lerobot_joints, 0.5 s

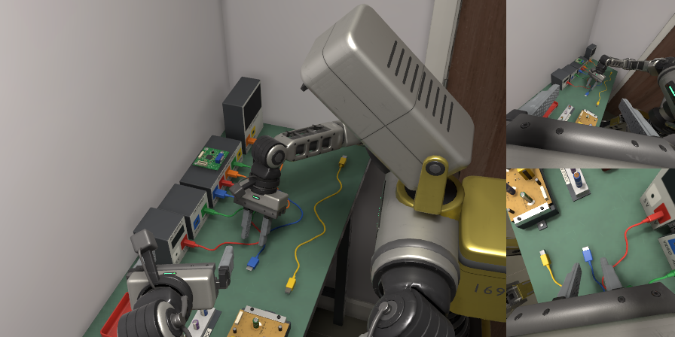R joints 31 50 -41 119 68 -82 -23, 387 -157 71, 11 38 -92, 96 -29 0, 36. L joints 47 56 -6 114 -58 85 -21, 379 186 400, 15 -89 -43, -98 -20 8, 110. Torso joints 466. Base. Camera 102 704 1071, 23 -72 -66, -97 -26 -6
{"right_j1.pos": 31.1, "right_j2.pos": 49.7, "right_j3.pos": -41.0, "right_j4.pos": 119.0, "right_j5.pos": 68.2, "right_j6.pos": -81.9, "right_j7.pos": -23.3, "right_grip.pos": 33, "left_j1.pos": 47.0, "left_j2.pos": 55.6, "left_j3.pos": -5.7, "left_j4.pos": 113.6, "left_j5.pos": -58.5, "left_j6.pos": 85.0, "left_j7.pos": -21.5, "left_grip.pos": 100, "t1.pos": 466.4, "forward.pos": 0.0, "left.pos": 0.0, "turn_left.pos": 0.0}

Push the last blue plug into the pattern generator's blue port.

{"right_j1.pos": 31.5, "right_j2.pos": 48.5, "right_j3.pos": -42.5, "right_j4.pos": 118.8, "right_j5.pos": 68.9, "right_j6.pos": -82.5, "right_j7.pos": -26.7, "right_grip.pos": 33, "left_j1.pos": 47.0, "left_j2.pos": 55.6, "left_j3.pos": -5.7, "left_j4.pos": 113.6, "left_j5.pos": -58.5, "left_j6.pos": 85.0, "left_j7.pos": -21.5, "left_grip.pos": 100, "t1.pos": 466.5, "forward.pos": 0.1, "left.pos": 0.0, "turn_left.pos": 0.0}
